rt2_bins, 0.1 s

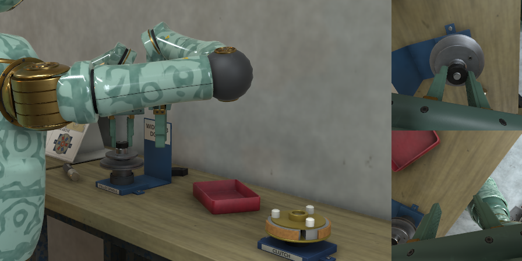R 413 -157 181, 0 0 -100, -71 -70 0, 56. L 494 85 123, 0 0 -100, -89 45 0, 31. Base. Camera -503 -1181 472, 69 69 -19, 71 -71 1

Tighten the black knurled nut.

0 128 128 128 128 128 128 126 128 128 128 128 128 128 129 128 128 128
